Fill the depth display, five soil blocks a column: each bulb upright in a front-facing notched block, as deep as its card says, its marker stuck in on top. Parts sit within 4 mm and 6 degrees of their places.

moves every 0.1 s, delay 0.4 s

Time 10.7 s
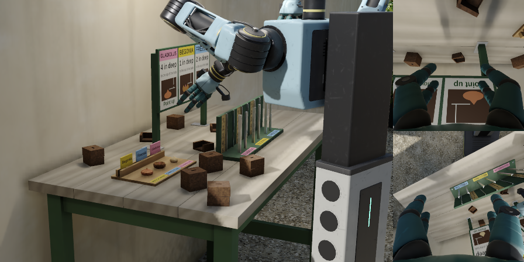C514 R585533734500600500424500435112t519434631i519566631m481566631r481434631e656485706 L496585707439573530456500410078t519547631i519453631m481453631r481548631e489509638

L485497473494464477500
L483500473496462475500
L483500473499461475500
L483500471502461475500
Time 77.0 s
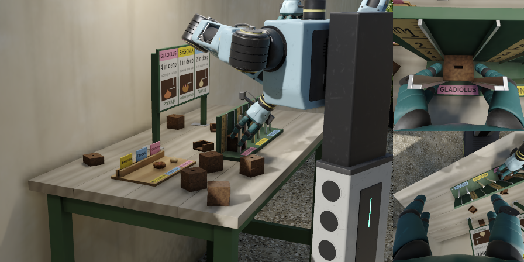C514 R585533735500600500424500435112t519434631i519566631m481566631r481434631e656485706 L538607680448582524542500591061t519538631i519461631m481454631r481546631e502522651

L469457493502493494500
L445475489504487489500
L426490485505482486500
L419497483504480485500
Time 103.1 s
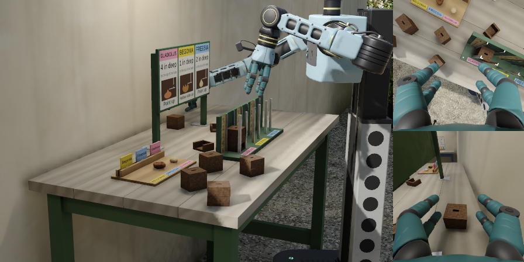C514 R482603782453528416413500549068t519458631i519542631m481542631r481458631e578563846 L544566654474597501504500600070t519543632i519457631m481457631r481543631e621536616

R501525500
R501523500
R501519500
R501515501
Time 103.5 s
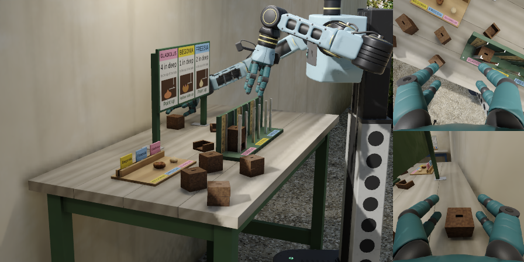C514 R481607776447528420417500555068t519458631i519542631m481542631r481458631e577563845 L544566654474597501504500600070t519543632i519457631m481457631r481543631e621536616

R501510501
R501505501
hold
hold
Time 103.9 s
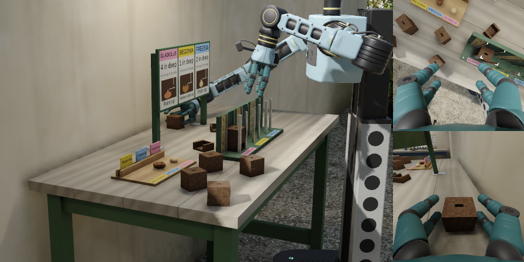C514 R481615776447528420417500555068t519458631i519542631m481542631r481458631e576567841 L544566654474597501504500600070t519543632i519457631m481457631r481543631e621536616

hold
Rt500511500i500489500m500489500r500511500
hold
hold
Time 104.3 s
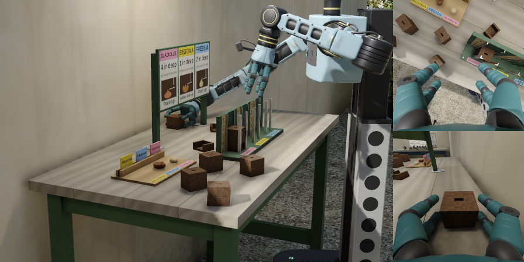C514 R481618776447528420417500556068t519458631i519542631m481542631r481458631e576569839 L544566654474597501504500600070t519543632i519457631m481457631r481543631e621536616

Rt500504500m500494500
Rt500506500i500492499m500492499r500507499
Rt500508499i500489498m500490498r500509498
Rt500509499i500487498m500489498r500511498
Rt500510498i500485498m500488498r500512498
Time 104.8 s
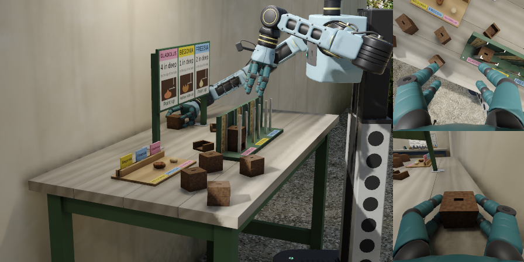C514 R481618776447528420417500556052t519467631i519535632m481534632r481465632e576569839 L544566654474597501504500600070t519543632i519457631m481457631r481543631e621536616

Rt500511498m500487498r500514498
Rt500512497m500486498
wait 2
R501494500
R501488500
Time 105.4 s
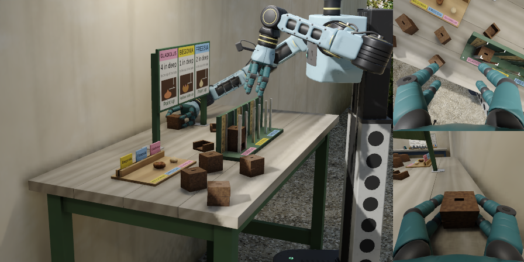C514 R481618776447528420417500556051t519468631i519535632m481534631r481466631e576569839 L544566654474597501504500600070t519543632i519457631m481457631r481543631e621536616

R501480500500499501500
R501476501
R501474500
R501474502e498481512
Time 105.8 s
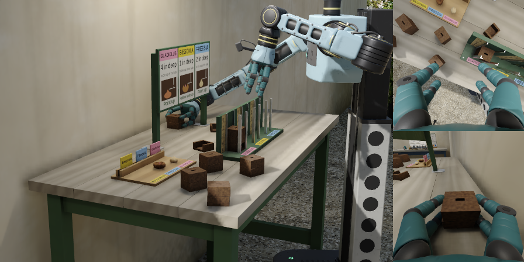C514 R481617776447528420417500556051t519469631i519536632m481533631r481466631e576569840 L544566654474597501504500600070t519543632i519457631m481457631r481543631e621536616

R502476507500497500500e496479511
R503479516500494500500e496478510
R505486527500491500500e497484507
R508492535500488500500
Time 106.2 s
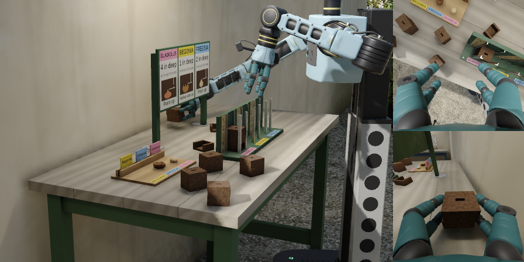C514 R481609776447528420417500555051t519469631i519536632m481533631r481466631e576563844 L544566654474597501504500600070t519543632i519457631m481457631r481543631e621536616

R514498539500487500500
R519501538500487500500
R523503537500490500500
R524504536500493500500
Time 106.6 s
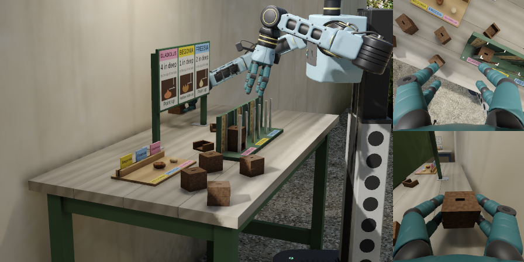C514 R482603784454528416412500547051t519470631i519536632m481533631r481466631e576557848 L544566654474597501504500600070t519543632i519457631m481457631r481543631e621536616

R524504536
R525505535500497500500
R533505529500491500500
R543505520500484500500
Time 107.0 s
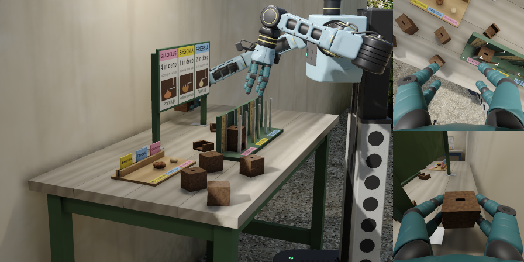C514 R488604795464528411407499537051t519470630i519536632m481533631r481466631e577556849 L544566654474597501504500600070t519543632i519457631m481457631r481543631e621536616

R554504506500475500500
R562504495500469500500
R567503488500465500500
R568503486500464499500
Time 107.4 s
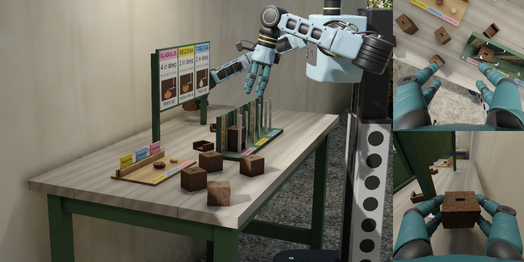C514 R498605806470528409405499531051t519470630i519536632m481533631r481466631e582555854 L544566654474597501504500600070t519543632i519457631m481457631r481543631e621536616

R569503485500463499500
R569503484500463499500
R569503484500463500500
R569503484500463500500
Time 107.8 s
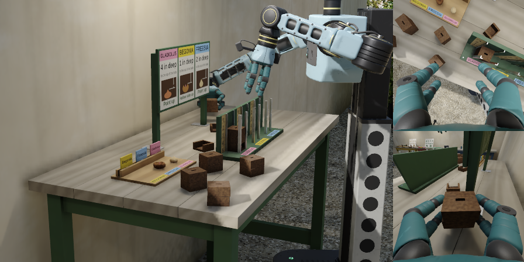C514 R523607804508528404400499491051t519470630i519536632m481533631r481466631e585554857 L544566654474597501504500600070t519543632i519457631m481457631r481543631e621536616

R569503484500463500500
R569503484500463499500
R569503484500463499500
R567504484500465500500e492502494
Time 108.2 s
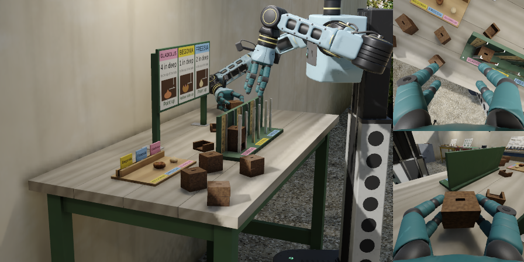C514 R547608799547528417413499451051t519470630i519536632m481533631r481466631e586553858 L544566654475597501504500600070t519543632i519457631m481457631r481543631e621536616

R556510487500470500500
R543516490500477500500
R526521494500486500500
R513521497500493500500
